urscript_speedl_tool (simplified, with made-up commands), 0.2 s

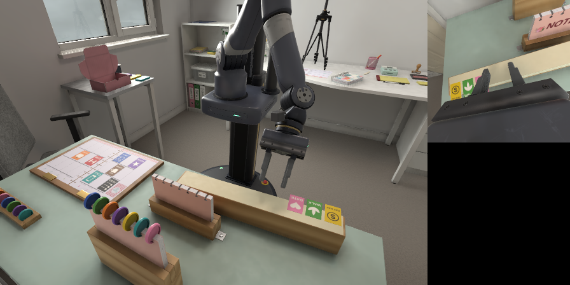R 144 381 430, -34 69 -64, -90 -3 44, 42. Base. Camera 1293, -1 53 85, 100 1 0

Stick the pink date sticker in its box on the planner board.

speedl(in_tool([-0.114, -0.165, -0.009, 0.09, 0.07, -0.05]), a=5)
rq_move(157)
set_base([0.000, 0.000, 0.00])
